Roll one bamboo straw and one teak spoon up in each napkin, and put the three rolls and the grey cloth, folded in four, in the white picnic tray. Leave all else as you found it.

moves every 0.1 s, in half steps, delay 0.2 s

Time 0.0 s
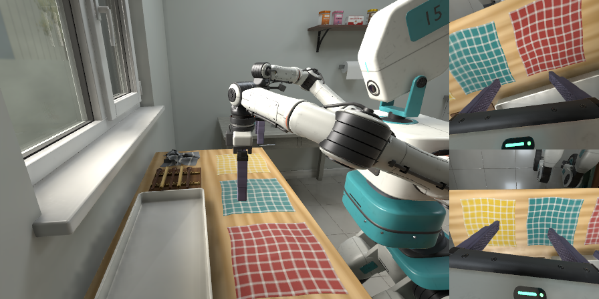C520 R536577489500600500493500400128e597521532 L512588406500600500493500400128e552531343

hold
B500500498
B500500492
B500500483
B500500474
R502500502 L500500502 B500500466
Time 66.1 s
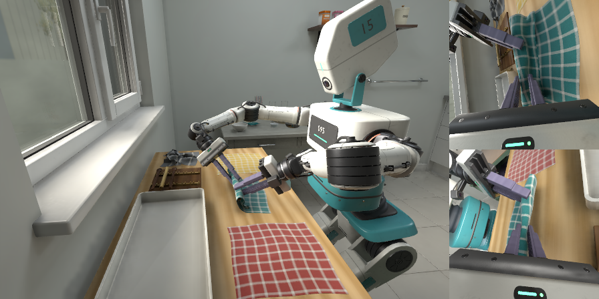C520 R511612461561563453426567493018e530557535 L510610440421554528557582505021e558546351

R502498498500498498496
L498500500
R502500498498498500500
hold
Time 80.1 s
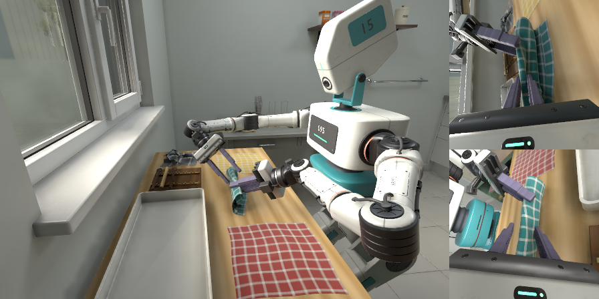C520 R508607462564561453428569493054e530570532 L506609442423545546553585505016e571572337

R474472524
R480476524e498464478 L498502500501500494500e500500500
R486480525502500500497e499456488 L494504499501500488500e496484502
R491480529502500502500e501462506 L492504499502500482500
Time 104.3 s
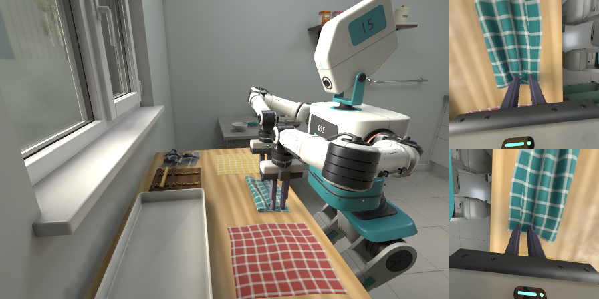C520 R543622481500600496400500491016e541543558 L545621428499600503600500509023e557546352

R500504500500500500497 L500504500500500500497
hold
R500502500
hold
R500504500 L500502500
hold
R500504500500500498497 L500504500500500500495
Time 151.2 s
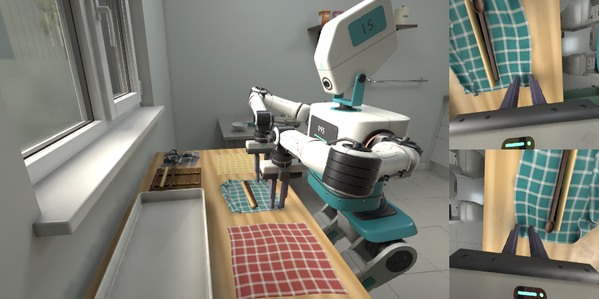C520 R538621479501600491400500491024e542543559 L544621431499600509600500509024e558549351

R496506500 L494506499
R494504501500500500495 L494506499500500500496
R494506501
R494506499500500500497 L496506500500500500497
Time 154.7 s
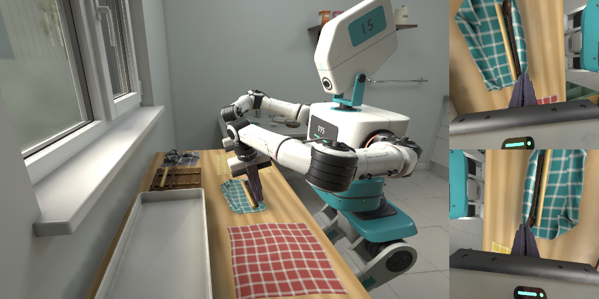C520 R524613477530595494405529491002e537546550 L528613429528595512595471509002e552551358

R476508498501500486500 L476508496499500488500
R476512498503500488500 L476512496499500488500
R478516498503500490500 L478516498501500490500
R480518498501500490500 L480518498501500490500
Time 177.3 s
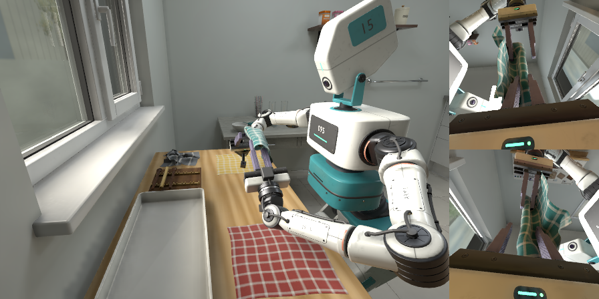C520 R523564463505447416599495509061e559577580 L526564443488447584401509491021e582580332

R498500500497500534500
R498500498497500536500
R500498498497500538500
R500498500497500538500
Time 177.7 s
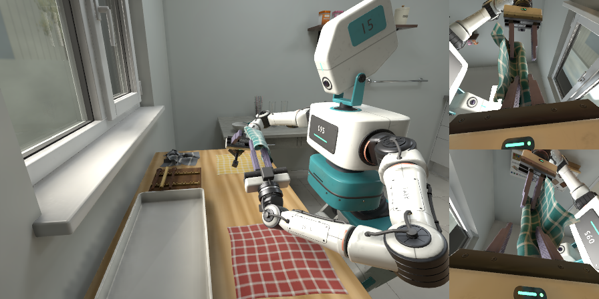C520 R523564463517448417598518509061e555577576 L526564443488447584401509491021e582580332

R500498500497500536500
R500500498497500536500e482490482
R500500498497500536500
R500500500497500536500
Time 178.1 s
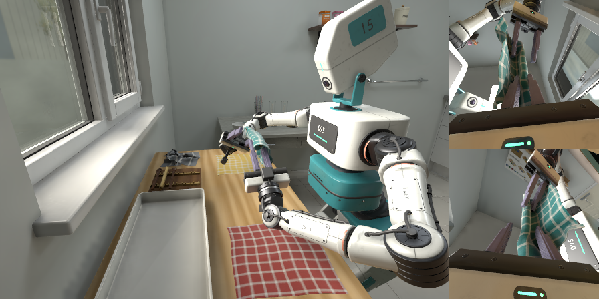C520 R523564463532452418589545508061e550577572 L526564443488447584401509491021e582580332

R500498500497500538500
R500498498497500538500
R502498498497500536500
R502498500497500536500
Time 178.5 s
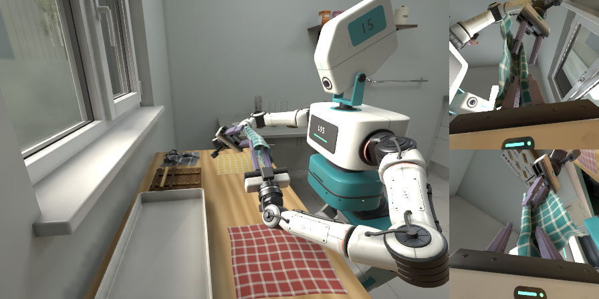C520 R523564463543460419575566507061e546575568 L526564443488447584401509491021e582580332

R500500500497500536500e487480487
R500500498497500536500
R502500498497500538500
R502500500497500538500
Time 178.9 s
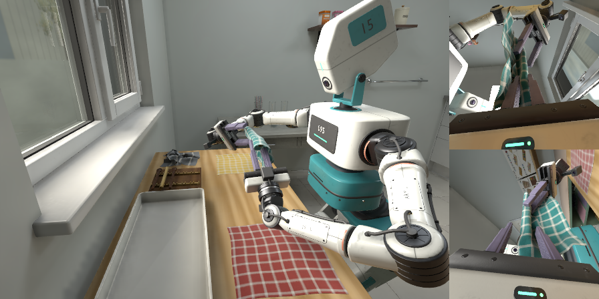C520 R523563463554473420550586505061e544572565 L526564443488447584401509491021e582580332

R500500500497500536500
R500498500497500536500
R502500498497500538500
R502500498497500538500
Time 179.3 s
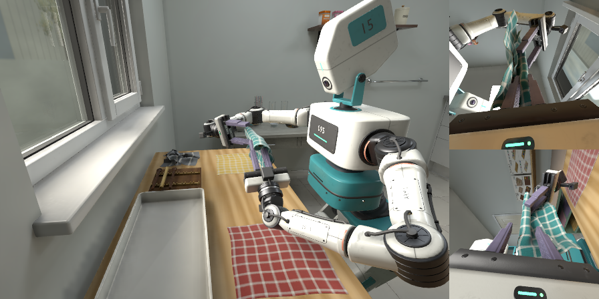C520 R523563462559487421524597502061e542568563 L526564443488447584401509491021e582580332

R500500498497500536500
R500502500497500536500
R500502500497500536503e504478504
R502500500497502538500
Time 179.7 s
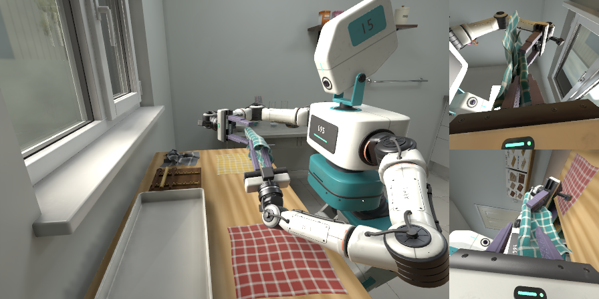C520 R524563462561503421495600499061e541565562 L526564443488447584401509491021e582580332

R502500498497500538500 L500500500
R500500500497500536500
R500502498497500536500
R500502500497500538500
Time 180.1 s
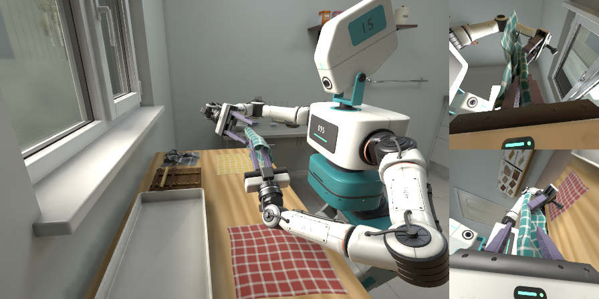C520 R524563462558516420470595497064e542560564 L526564443488447584401509491021e582580332

R502500500497500538500
R500500500497500536500
R500502500497500536500
R500502498497500536500e515482515
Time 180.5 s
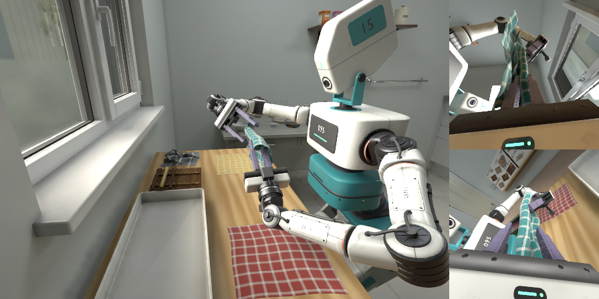C520 R524564462552530420444583495064e544557566 L526564443488447584401509491021e582580332

R500502498497500536500
R500502500497500536500
R500500500497500538500
R498500500497500538500
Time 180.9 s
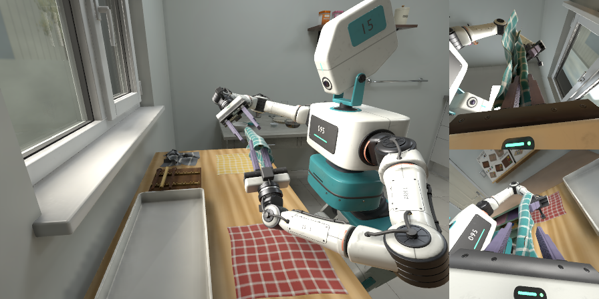C520 R524564461540542419421561493064e547554569 L526564443488447584401509491021e582581332

R498502500497500536500
R498502500497500536500
R500502498497500536500
R500500498495500536500
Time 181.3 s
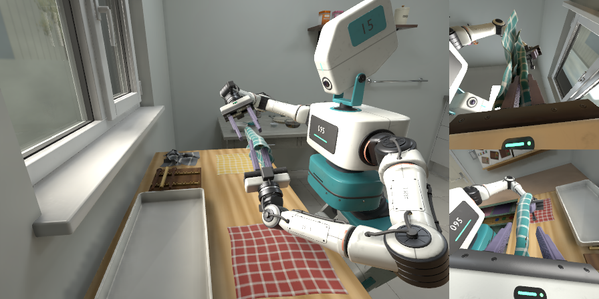C520 R524564461527550418407536491064e550553573 L526564443488447584401509491021e582580332

R498500500495500536500
R498502500497500532500
R498500500498500526500
R500500500498500520500
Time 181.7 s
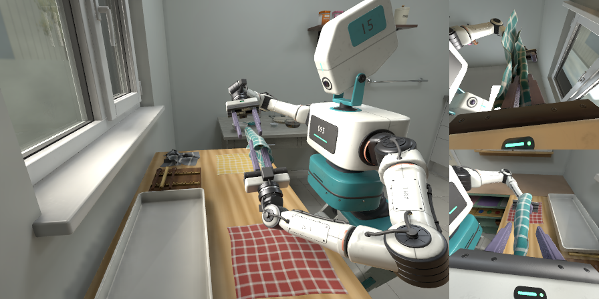C520 R523565461512552416401508491064e555554577 L526564443488447584401509491021e582580332

R500500500499500514500
hold
hold
R498502500 L498500500501500494500
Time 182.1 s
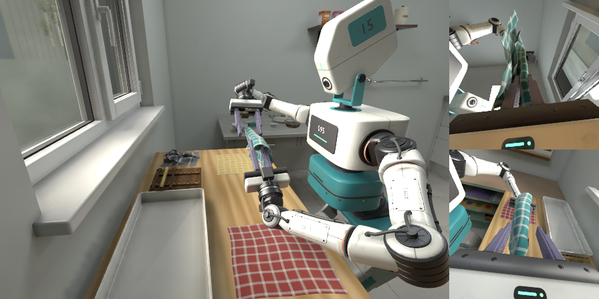C520 R523565461503553415401492491064e557554579 L526564443488447584401509491021e582580332

R496502500 L496500500501500488500
R494500499 L496500500501498484500
R494500497e498494498 L494500499502498478500
R492500497e496492496 L492498499503500470500
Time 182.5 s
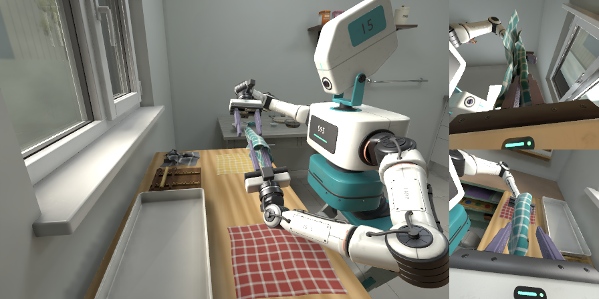C520 R523565461503553415401491491064e557554579 L525564443485447584401513491021e583580332

R488500497 L490498499503502464500
R488502497 L490500499503500464500
R490500497 L490500499503500464500
R490500497 L490500499503500464500
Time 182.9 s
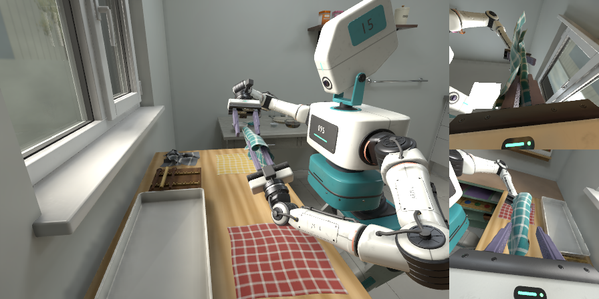C520 R521565460504553415401491491064e556553578 L523564442474450583407535491021e587579330

R488500497 L490498499503500464500
R488500497 L490498499503500464500
R488500497 L490498497503500464500
R488500497 L490498499503500464500e513482493
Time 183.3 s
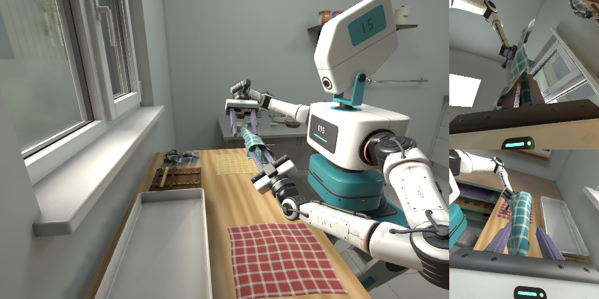C520 R519565460504553415401492491064e555553577 L521564442461457582420559492021e591577328

R490500497 L488500499503500462500
R490500497 L488500499503500464500
R488500497 L490498499505500464500
R488500497 L490498499505500464500
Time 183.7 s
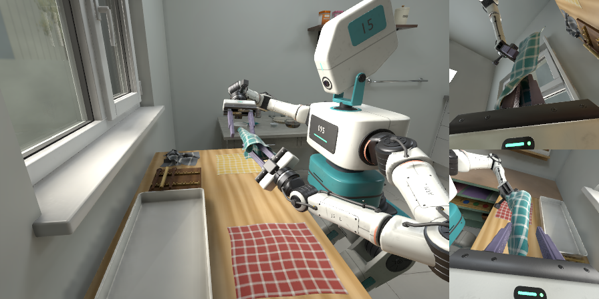C520 R516565459504553415401492491064e553553576 L519564442450468581440580494021e594574326

R488500497 L488498499503500464500
R490500497 L488498499503500464500
R490500497 L490500497503500464500
R488500497 L490500499503500462500
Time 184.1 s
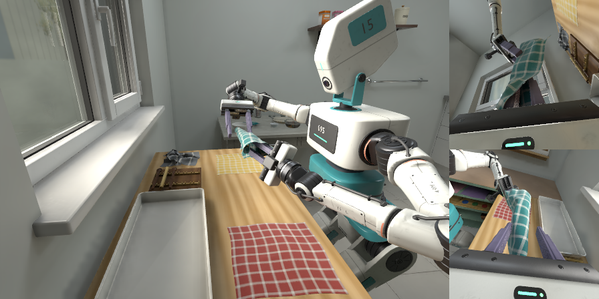C520 R513565458504553415401492491064e552553574 L516564442443481580464593497021e596571325

R488500497 L490498499503500462500
R490500497 L490498499503500468500
R492500497 L490500499502498474500
L492500499502498480500
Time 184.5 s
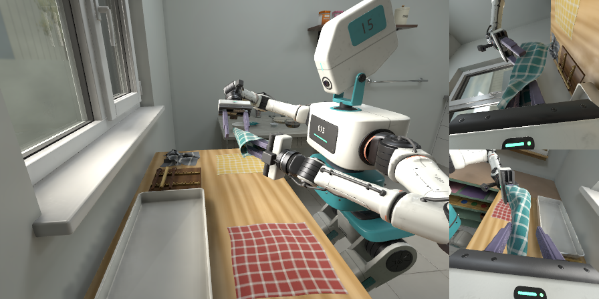C520 R511565458504553415401492491064e550553573 L514563442440496580492600499021e596562325

R496500500 L494498497501500486500e502466502
L498498498501500492500
L500500500
hold
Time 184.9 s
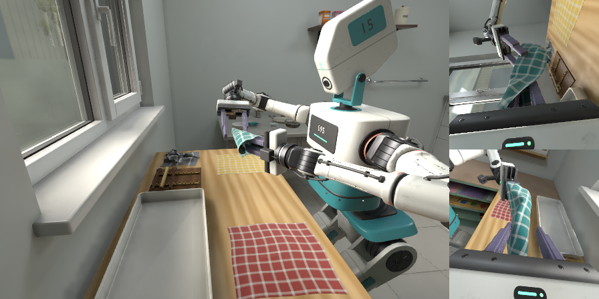C520 R510565457504553415401492491064e550553572 L513563441439504579507600500021e595553326

hold
hold
R500500500500500500496 L500500500502500500500
hold
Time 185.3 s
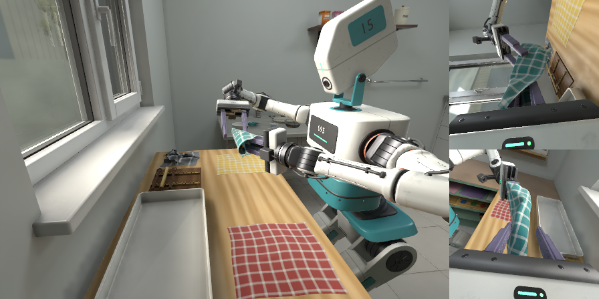C520 R510565457504553415401492491064e550553572 L513563441439505579508600500020e595552326

hold
L500498500
R500500500500500500496
hold
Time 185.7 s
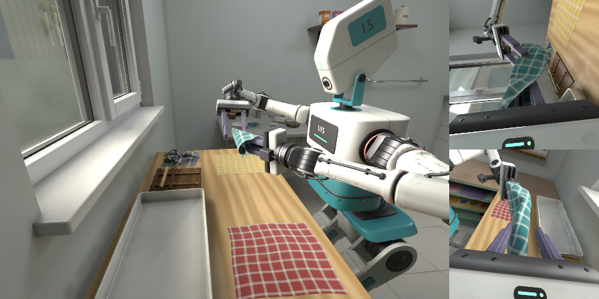C520 R510565457504553415401492491060e550553572 L513563441439504579508600501020e595553326

R500500500500500500496
hold
R500500500500500500496
hold
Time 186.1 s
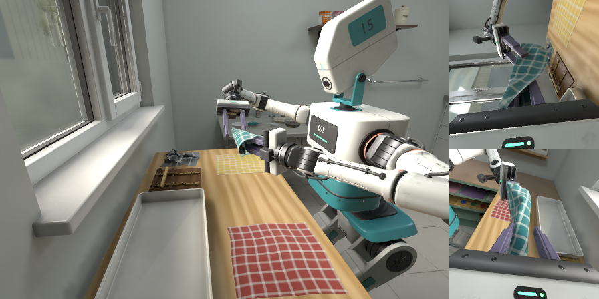C520 R510565457504553415401492491052e550553572 L513563441439504579508600501020e595553326

R500500500500500500496
hold
R500500500500500500496
hold
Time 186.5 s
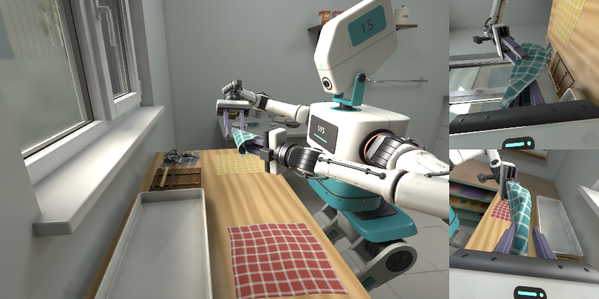C520 R510565457504553415401492491044e550553572 L513563441439504579508600501020e595553326

R500500500500500500496
hold
R500500500500500500496
hold
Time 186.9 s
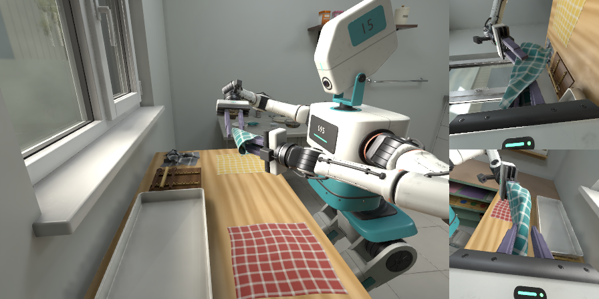C520 R510565457504553415401492491036e550553572 L513563441439504579508600501020e595553326

R500500500500500500496
hold
R500500500500500500496
hold
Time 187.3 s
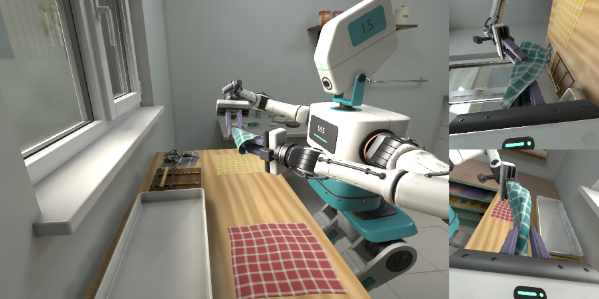C520 R510565457504553415401492491028e550553572 L513563441439504579508600501020e595553326

R500500500500500500496
hold
R500500500500500500496
hold
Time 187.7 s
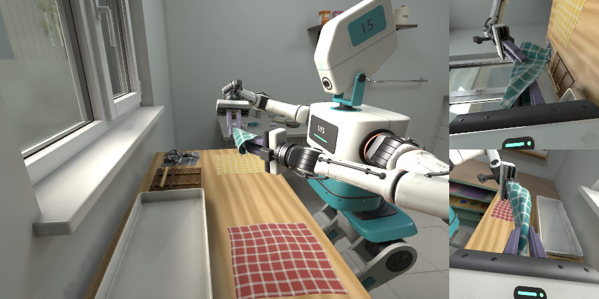C520 R510565457503553415401492491021e550553572 L513563441439504579508600501020e595553326

R502500500500500500496
hold
R502500500500498500496
hold
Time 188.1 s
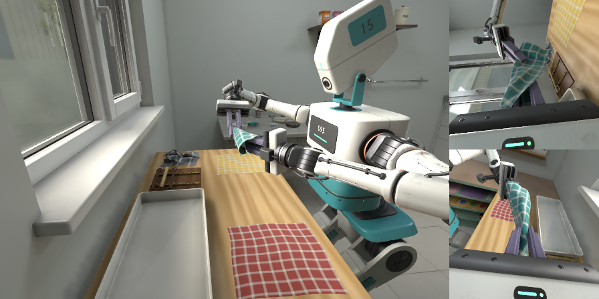C520 R510565457503553415401492491017e550553572 L513563441439504579508600501021e595553326

hold
hold
L498500500500500500511
hold
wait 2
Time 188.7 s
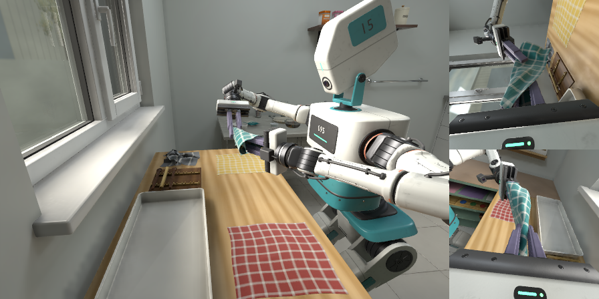C520 R510565457503553415401492491017e550553572 L513563441440504580508600501021e595553326

hold
hold
hold
hold
hold
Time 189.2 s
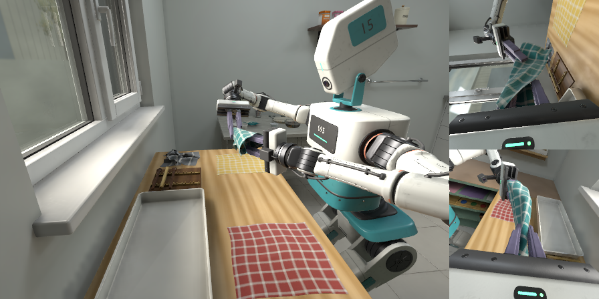C520 R510565457504553415401492490017e550553572 L512563441439504579508600501032e595553326

hold
L504500496500500502500
L507500491499500506503
L511500487499500510500
